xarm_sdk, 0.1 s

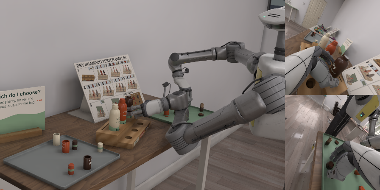R 474 -536 866, 0 0 -100, -67 74 0, 38, tips 14 24 134, 25 78 135, 7 78 135, -11 44 71. L 665 -110 928, 91 -17 -37, -19 -98 0, 57, tips 13 -15 134, 25 -87 136, 7 -87 135, -11 -43 71. Base. Camera 213 1503 1497, 23 -93 -28, -96 -26 7
right.set_servo_cartesian([473.9, -535.9, 866.3, 179.9, 0.2, -137.7])
right.set_gripper_position(310)
right.move_thumb(14.2, 24.0, 133.9)
right.move_index(25.4, 78.1, 135.5)
right.move_middle(6.5, 77.9, 134.9)
right.move_ring(-11.0, 43.6, 71.2)
left.set_servo_cartesian([664.7, -109.7, 928.1, -179.9, -68.4, -10.8])
left.set_gripper_position(464)
left.move_thumb(12.7, -14.5, 133.8)
left.move_index(25.4, -87.3, 135.7)
left.move_middle(6.5, -87.2, 135.4)
left.move_ring(-11.0, -43.2, 71.0)
base.move(0.0, 0.0, 0.0)

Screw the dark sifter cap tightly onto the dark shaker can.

right.set_servo_cartesian([473.3, -536.0, 862.6, 180.0, 0.2, -137.7])
right.set_gripper_position(306)
right.move_thumb(14.5, 24.0, 134.0)
right.move_middle(6.6, 77.1, 134.8)
right.move_ring(-11.1, 43.9, 70.7)
left.set_servo_cartesian([669.1, -110.0, 926.6, -180.1, -68.2, -10.9])
left.move_thumb(13.0, -14.6, 133.9)
left.move_index(26.2, -87.6, 134.9)
left.move_middle(6.4, -87.6, 135.9)
left.move_ring(-11.0, -43.2, 71.1)
base.move(0.1, 0.0, 0.0)
